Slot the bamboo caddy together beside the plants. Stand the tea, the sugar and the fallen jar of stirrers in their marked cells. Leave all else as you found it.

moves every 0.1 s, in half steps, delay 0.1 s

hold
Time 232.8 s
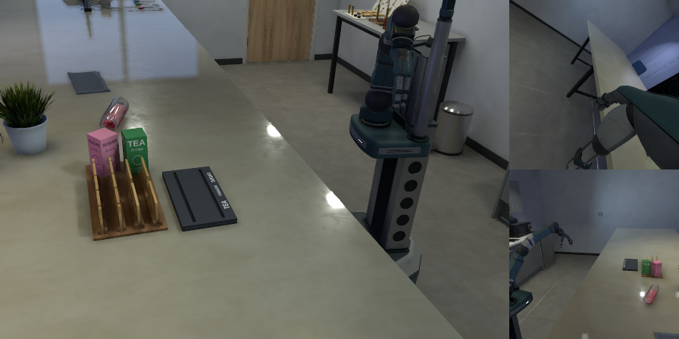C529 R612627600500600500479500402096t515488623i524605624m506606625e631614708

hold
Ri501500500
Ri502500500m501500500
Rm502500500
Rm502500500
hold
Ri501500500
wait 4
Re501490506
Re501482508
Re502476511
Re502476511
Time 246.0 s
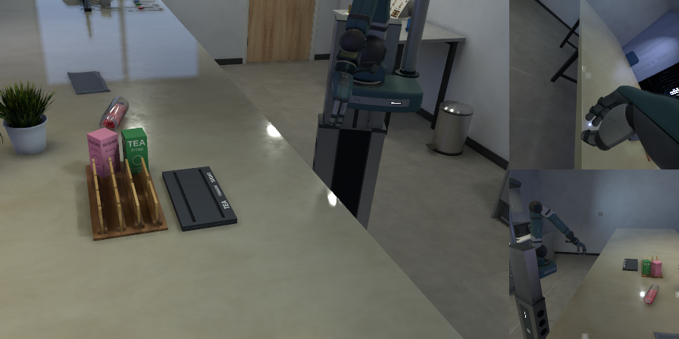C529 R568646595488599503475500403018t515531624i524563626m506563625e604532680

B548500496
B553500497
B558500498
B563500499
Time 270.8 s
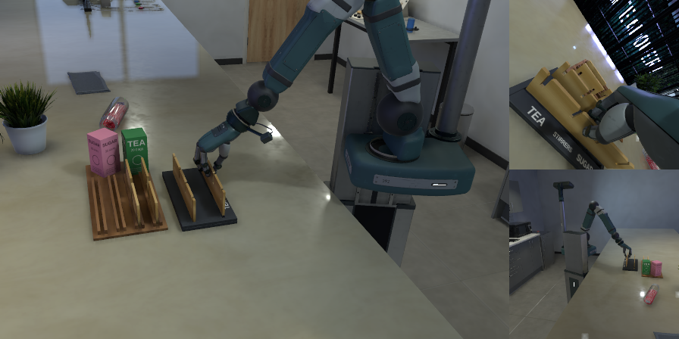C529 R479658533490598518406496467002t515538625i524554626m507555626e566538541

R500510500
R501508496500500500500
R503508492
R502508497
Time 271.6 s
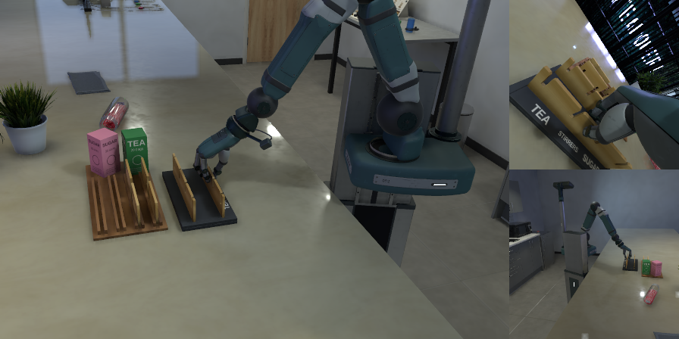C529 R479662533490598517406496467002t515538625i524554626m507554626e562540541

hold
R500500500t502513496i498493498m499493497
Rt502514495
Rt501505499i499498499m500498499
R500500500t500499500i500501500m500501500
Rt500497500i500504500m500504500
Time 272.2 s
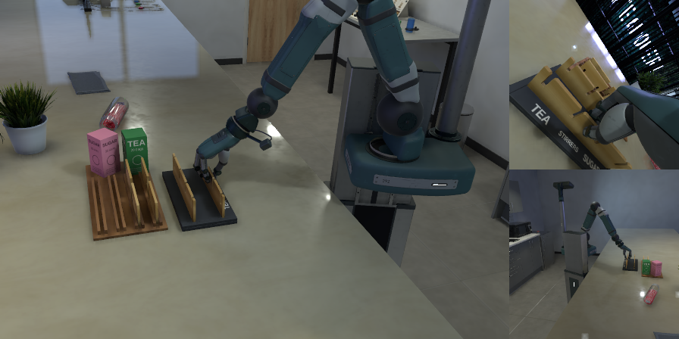C529 R479662533490598517406496467002t515538625i524554626m506554626e562540541

Rt500495500i500506500m500505500
Rt500493499i501511500m500507499
Rt500496500i500505500
Rm500502500
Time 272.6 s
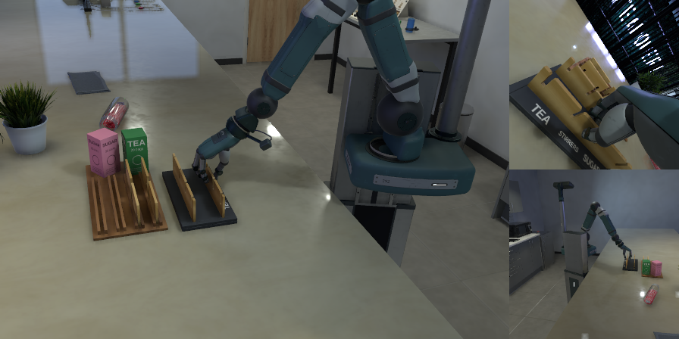C529 R479662533490598518406496467015t515532624i524562626m507561625e562540541

R500496500t500501500i499498499
R500480500
R500464500
R500456500
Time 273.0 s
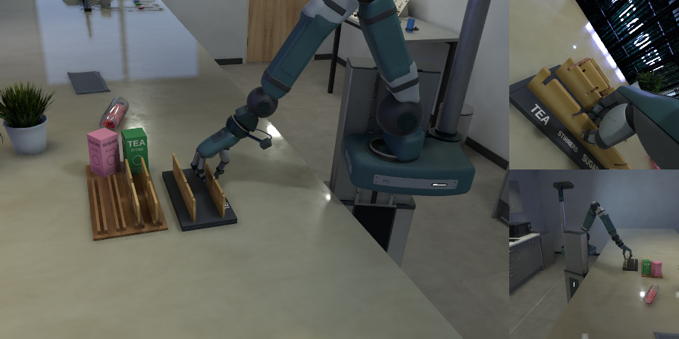C529 R479661533490598518406496467015t515532624i524562625m507562626e563539541

R500462500
R500478500
R500492500
hold
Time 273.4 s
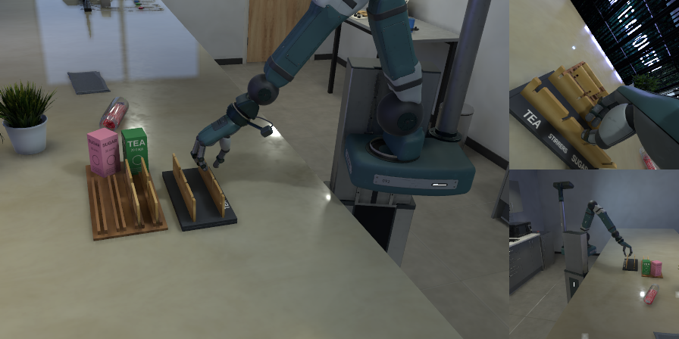C529 R479653533490598518406496467015t515532624i524561625m507562626e569537541

hold
hold
hold
hold
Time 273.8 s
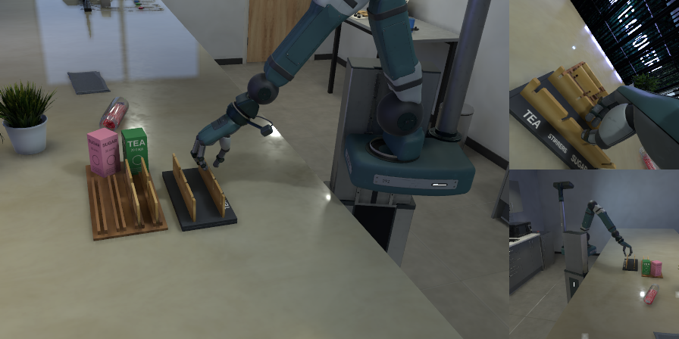C529 R479653533490598518406496467015t515532624i524561625m507562626e569537541

hold
hold
hold
R482494514505496504500t500499500i500501500m500501500
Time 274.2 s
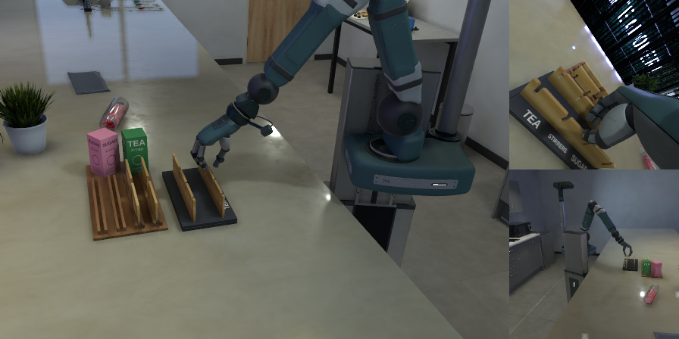C529 R479653533490598518406496467015t515532624i524561625m507562626e569537541

R463488530513492507500
R447484546519490508500
R436482558523486509500
R428478562526486512500
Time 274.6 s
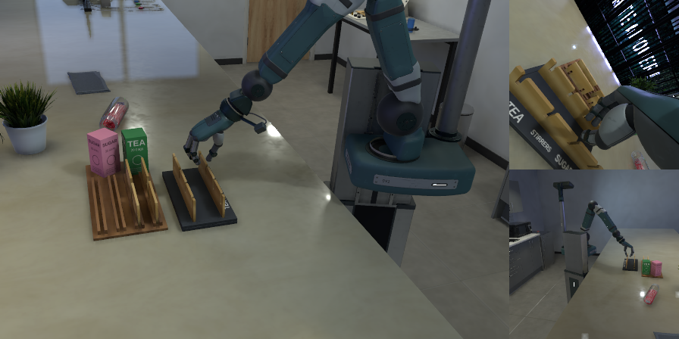C529 R472651538485596524407495463017t515531624i524562625m507563626e567538542

R427476563526484512500
R429476564527484510500
R434480561527486510500
R446484550521488508500
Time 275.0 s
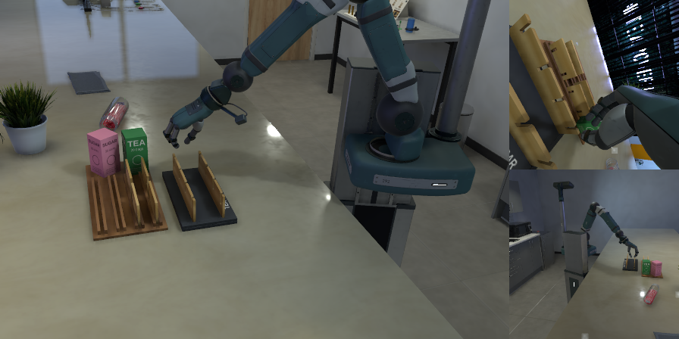C529 R457646552475588540413497452017t515531624i524562625m507563626e560541545

R461488536516492505500
R480492520509494504500
R495498506503498502500
R500500500
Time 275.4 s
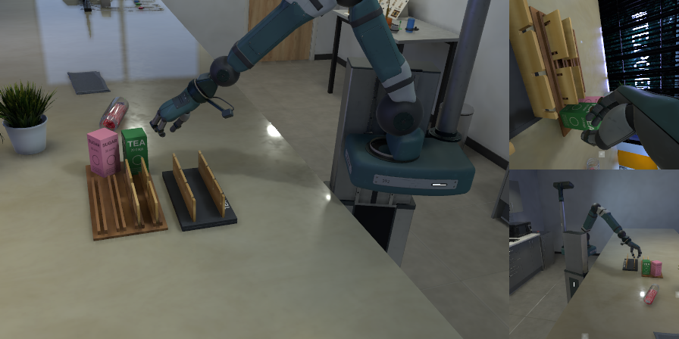C529 R448643560469582548416500446017t515531624i524562625m507563626e556543547

R500500500
hold
B493500507
B481500519
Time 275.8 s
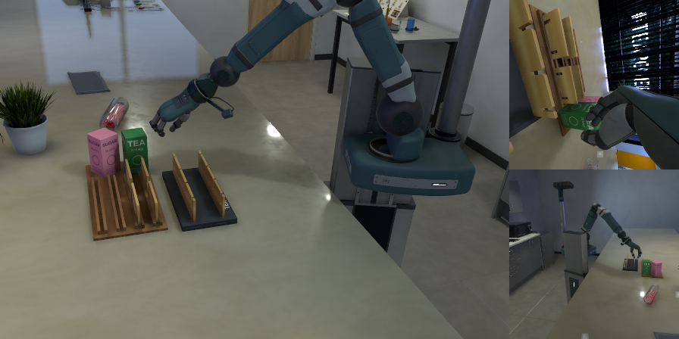C529 R448643560469582549416500446017t515531624i524562625m507563626e555543547

B466499533
R501498506 B454498544
B445497553
B440497558
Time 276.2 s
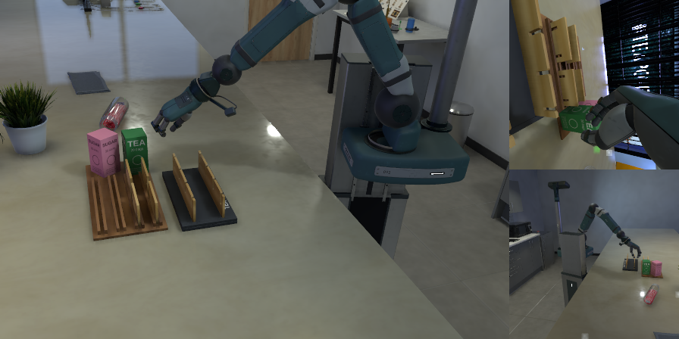C529 R449643560464582545422500437017t515531624i524562625m507563626e557543556

B437496561
R500502500 B437496561
B440497557
B448498548
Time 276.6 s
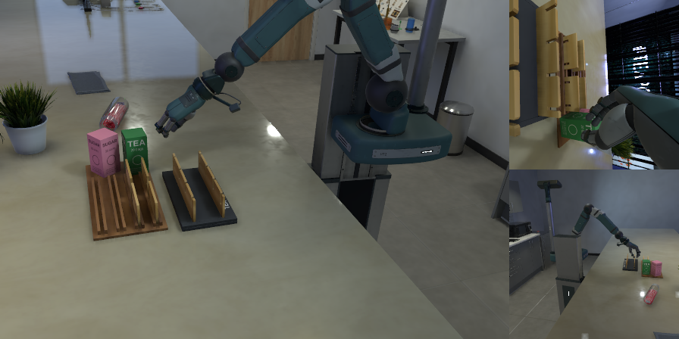C529 R450643559456582537435500424017t515531624i524562625m507563626e557543575

B459498540
R500500497 B471499529
B485499514
R498500499 B499500503
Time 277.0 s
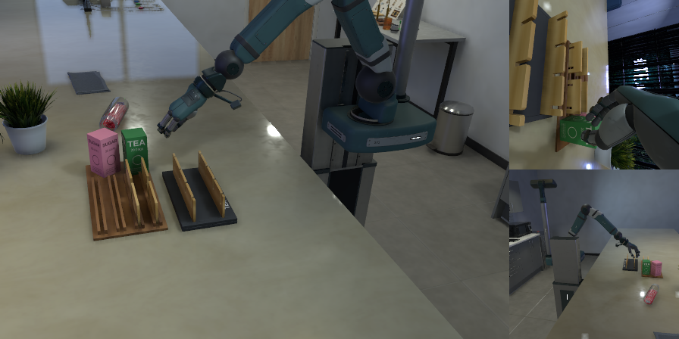C529 R450643560452582533443500418017t515531624i524562625m507563626e554543588

B513500500
B526500501
B538500502
B548500503
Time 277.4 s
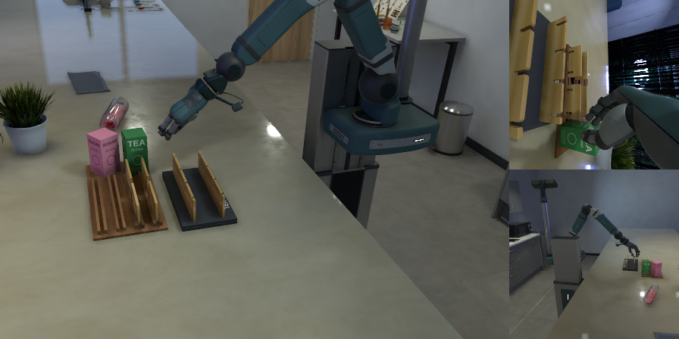C529 R453643551452582533443500418017t515531624i524562625m507563626e557543580

B556500503
B563500502
B566500502
B567500502
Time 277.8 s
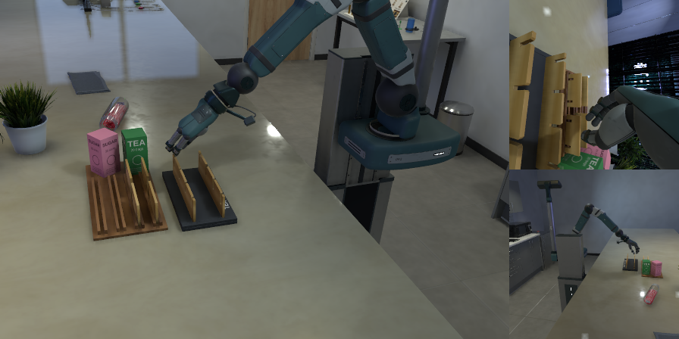C529 R461643530452582533443500418017t515531624i524562625m507563626e564543563

B565500501
B560500501
B553500501
B544500501
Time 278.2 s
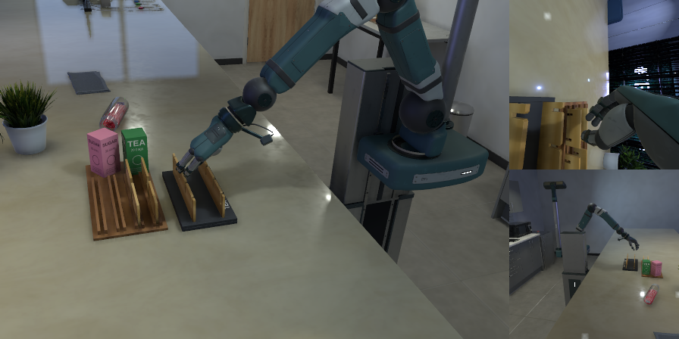C529 R470643504452581533444500417017t515531624i524562625m507563626e573543537

B533500500
B520500500
B509500499
B508500493
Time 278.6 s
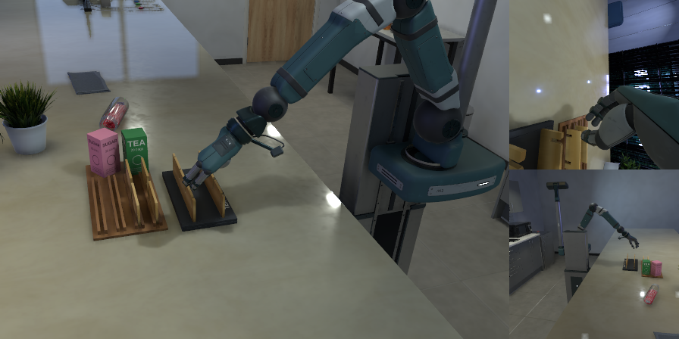C529 R475643492452581533444500417017t515531624i524562625m507563626e579543523

B517500481
R502500497 B530499468
B543498458
R501500498 B552498450
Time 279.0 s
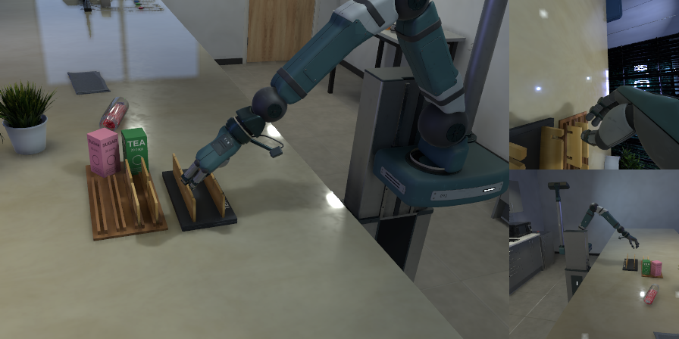C529 R474643494454582535438500421017t515531624i524562625m507563626e580543518

B559497444
B564496438
B567496435
R498500499 B566496437
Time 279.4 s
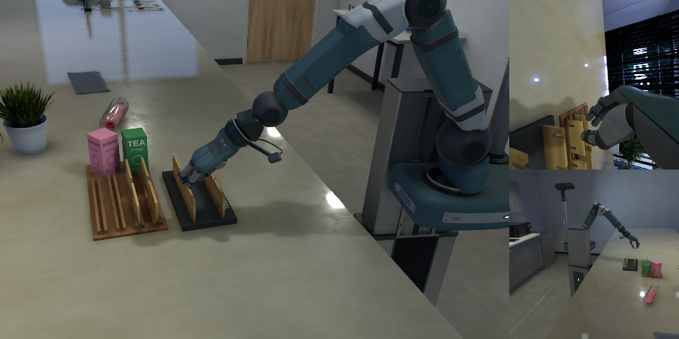C529 R474643494461582543426500433017t515531624i524562625m507563626e582543501

R499500502500500500500 B563496439
B558497444
B550497452
B541498461
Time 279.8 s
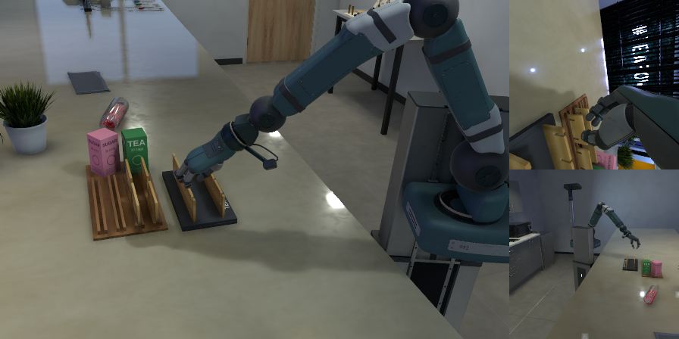C529 R473643494470581550414500449017t515531624i524562625m507563626e580543478

R499500502 B530499472
B517499485
R500500500
hold
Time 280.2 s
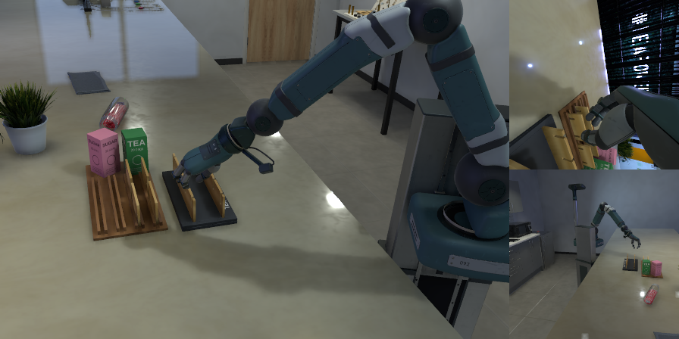C529 R472643493473581551412500453017t515531624i524562625m507563626e579543472

hold
R500500500
hold
hold
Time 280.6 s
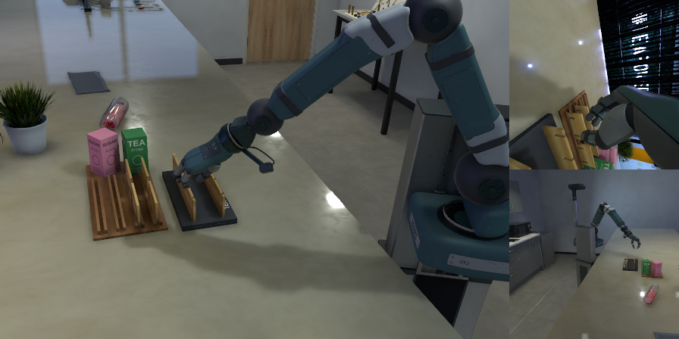C529 R473643494473582551412500453017t515531624i524562625m507563626e579543472

hold
hold
hold
R483504517500502500500 B500500500
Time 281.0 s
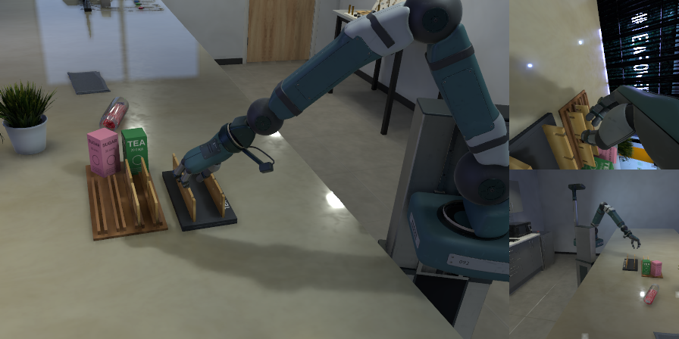C529 R473643494473582551412500453017t515531624i524562625m507563626e579543472

R463508535500504500500
R442514552502506501500
R431516561502508501500
R426518568502508501500
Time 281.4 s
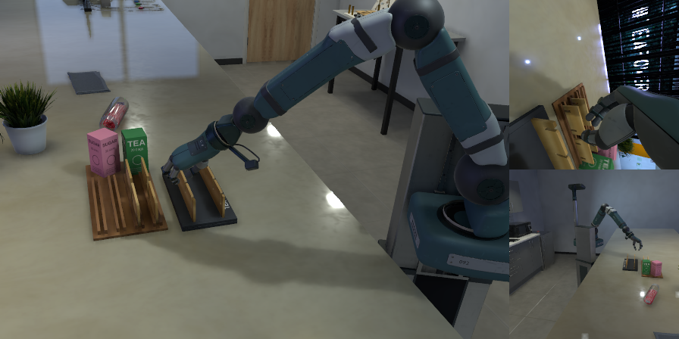C529 R464645502475581552410500456017t515531624i524562625m507563626e573547475

R427518570502508501500
R424518571502506501500
R424518571502506501500
R424518571503506502500
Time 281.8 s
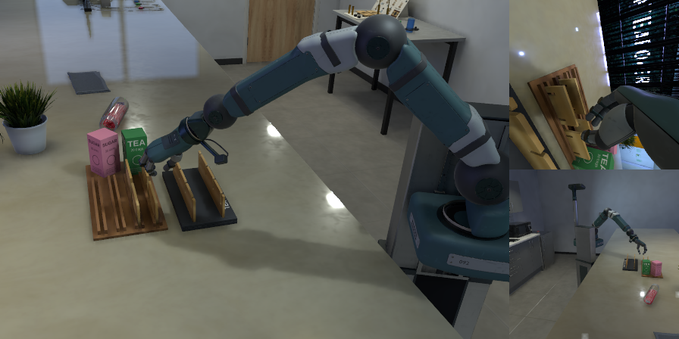C529 R448649517478581554408501461017t515531624i524562625m507563626e560558481

R424516571503506502500
R425516569502506501500
R429516564502506501500
R442514552
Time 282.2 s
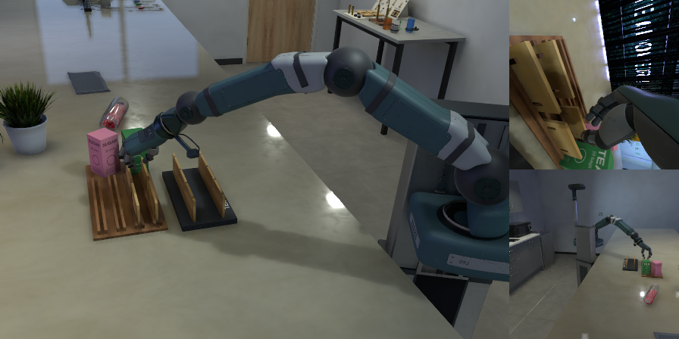C529 R433653532480580556406501466017t515531624i524562625m507563626e549575488

R457510538502502504500
R478504521
R493500507
hold
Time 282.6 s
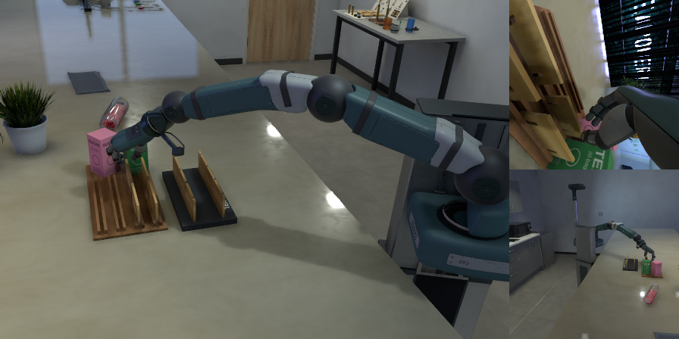C529 R425655539480580557406500467017t515531624i524562625m507563626e543591492

hold
R500518500
R500536500
R500546500
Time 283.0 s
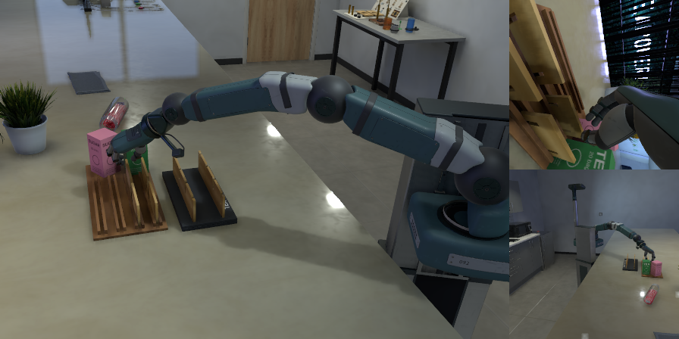C529 R425658539480580557406500467017t515531624i524562625m507563626e543593493

R497538500500500500500
R500524500
hold
hold
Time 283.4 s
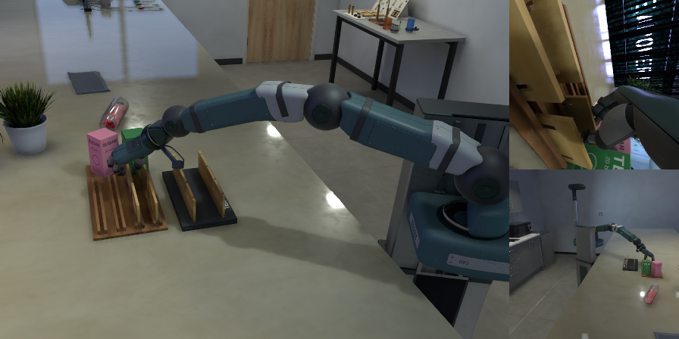C529 R425664539480580557406500467017t515531624i524562625m507563626e542596493

Rt500505500i500496500m500494499
hold
Rt500505500i500496500m500494500
Rt500505500i500495500m500495500
Rt500505500m500495500
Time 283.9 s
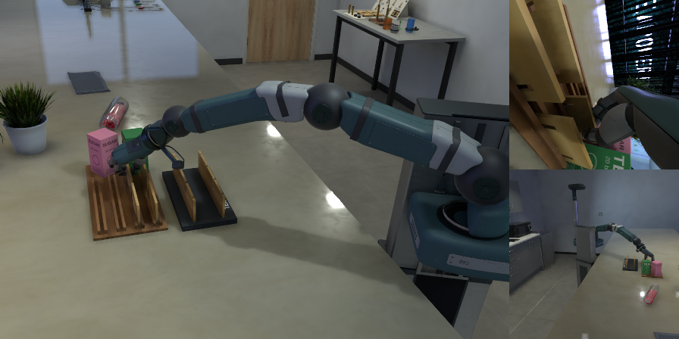C529 R425664539480580557406500467008t515535624i524559625m507557625e542596493

Rt500503500i500495500m500497500
Rt500499500i500495500m500500499
Rt501505498i500499499m499498498
Rt501510497i499498499m499496498
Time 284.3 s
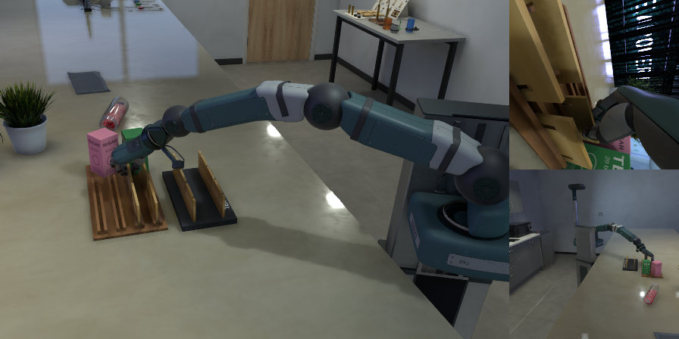C529 R425664539480580557406500467004t515536625i524555626m507555626e542595493

Rt501512496i499498498m500495498
hold
Rt501509497i499496498m500495498
hold
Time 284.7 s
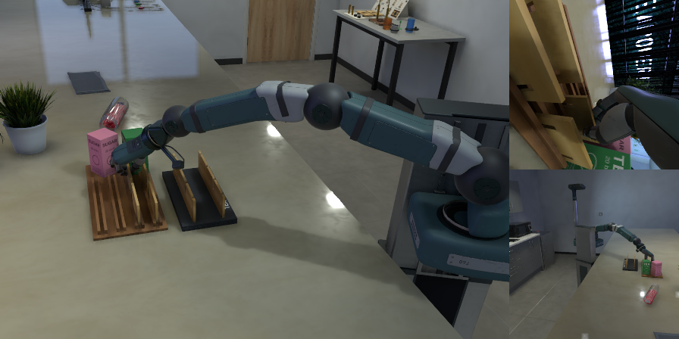C529 R425664539480580557406500467002t515538624i524555625m507555625e542596493

Ri499496499
hold
R500496500
R500474500
R501448498
R509422487500498500500
R520412472
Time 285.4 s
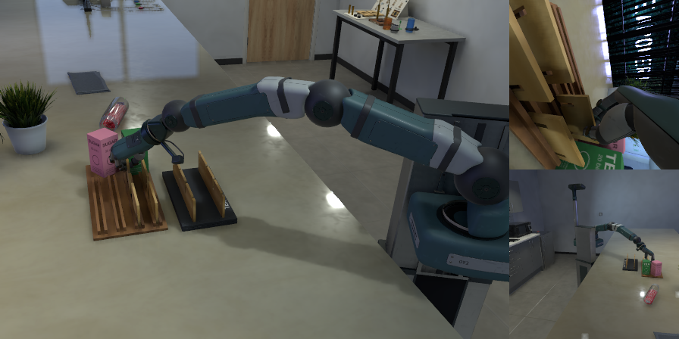C529 R425657539480580557406500467002t515538624i524555625m507554625e544589492

R536424450500496500500
R553448430500492500500
R561472416500492500500
R563488412498490499500
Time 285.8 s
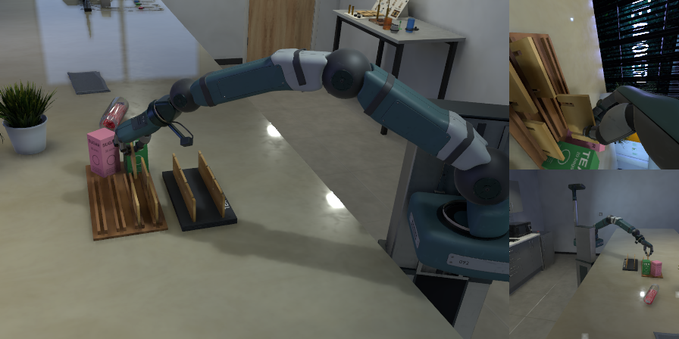C529 R432644529477579557407499464002t515538624i524555625m507554625e550573487

R564498411498490499500
R564500411500488500500
R564500408500488500500
R566500409498488499500
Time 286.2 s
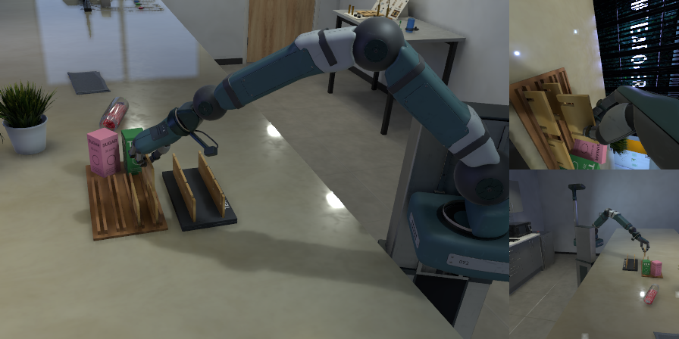C529 R447642508472579555410499456002t515538624i524555625m507554625e563555477

R563500410498488499500
R563500410498486499500
R564500408500486500500
R566500409500486500500
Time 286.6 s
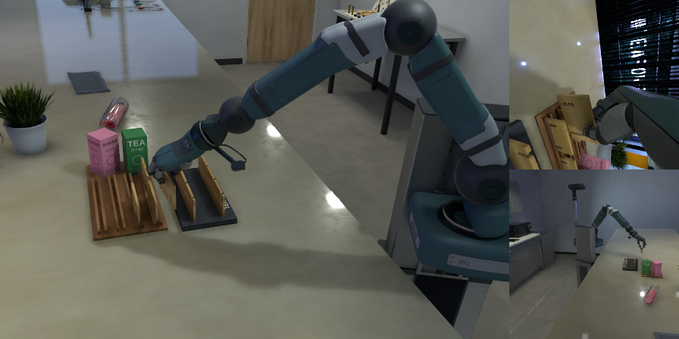C529 R459642492468579552414499449002t515538624i524555625m507554625e571548472

R563500410498484499500
R563500410498484499500
R564500408498482499500
R564498408500482500500
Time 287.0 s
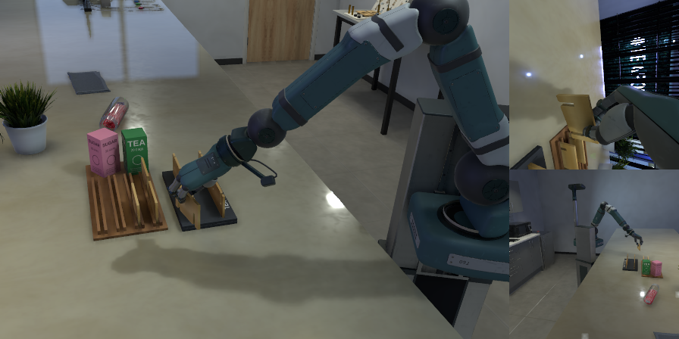C529 R474642471461579547421498438002t515538624i524555625m507554625e583540465

R564498408500480500500
R564500408498480499500
R564500408498480499500
R562500407498478499500
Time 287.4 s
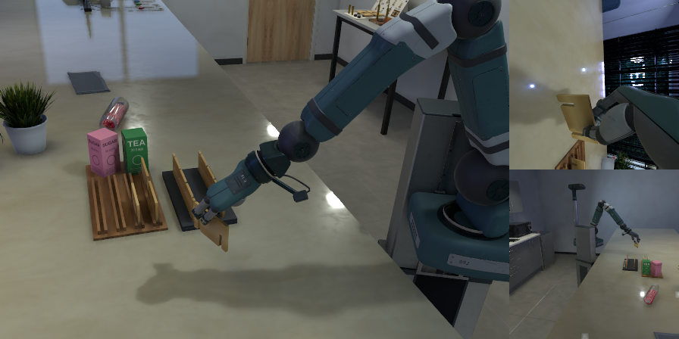C529 R486641454455579542430498429002t515538624i524555625m507554625e591537462

R562498407500478500500
R564500408500476500500
R565500406498476499500
R565498406498476499500t500508498m499495498
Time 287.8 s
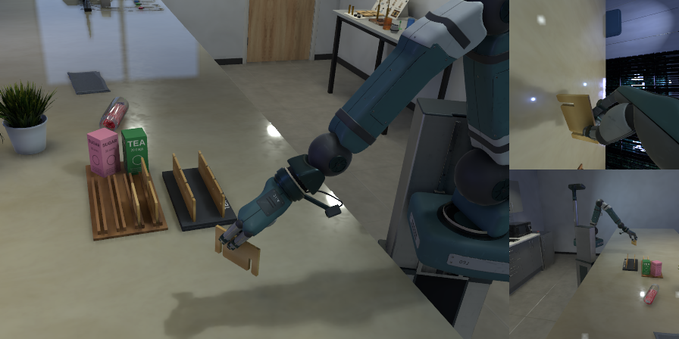C529 R500641433448579533444498417002t515538624i524555625m507554625e601534459

R565498406497474500500
R565500406499474502500
R565500406498474499500
R564500405498472499500
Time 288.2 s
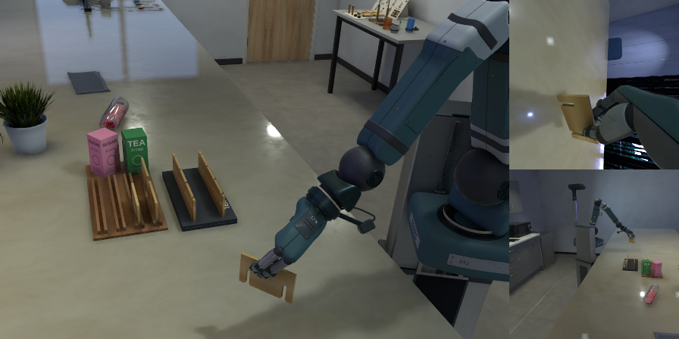C529 R512641417443579524458497409002t515538625i524555625m506554625e605534458

R566500405498472499500
R565498406498472499500
R565498406498472499500
R562498411497474500500
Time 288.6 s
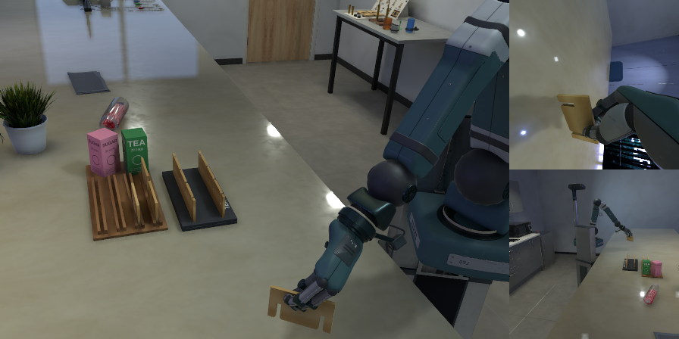C529 R525641398440579513476497403002t515538625i524555625m506554625e608533457

R551498426497478500500
R538498444498484499500
R522500466
hold
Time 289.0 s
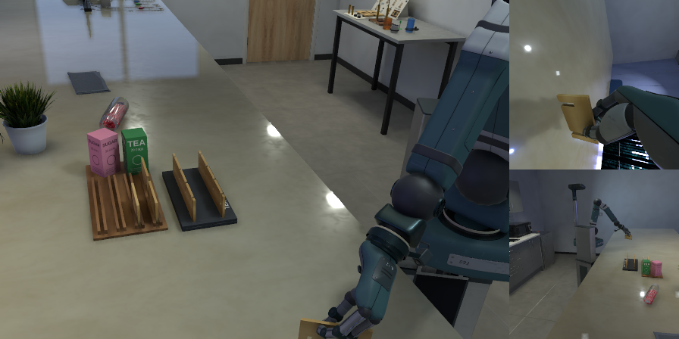C529 R535641383438579503491497400002t515538625i524555625m506554625e609534454

hold
hold
hold
hold
B497500504
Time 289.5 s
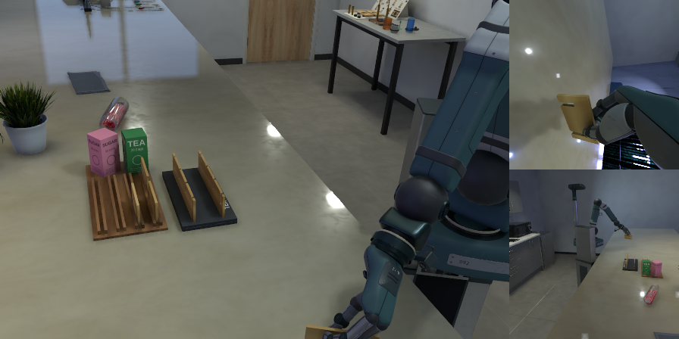C529 R537641382439579502492496400002t515538625i524555625m506554625e609534454

Rt499509497 B488500514
B475499529
R502496504 B461499544
R504496505 B450498556
